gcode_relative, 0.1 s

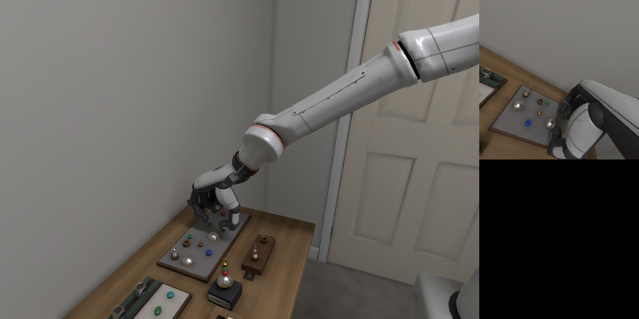R 676 -19 54, -1 1 -100, 98 -19 -1, 20, tips 24 37 154, 24 96 156, 9 62 105, -14 57 94, -30 55 85. Camera 391 516 497, 34 -85 -39, -93 -38 1

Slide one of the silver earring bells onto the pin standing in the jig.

G91 G1 X0.0 Y0.0 Z0.0 A0.0 B0.0 C0.0 S20.1
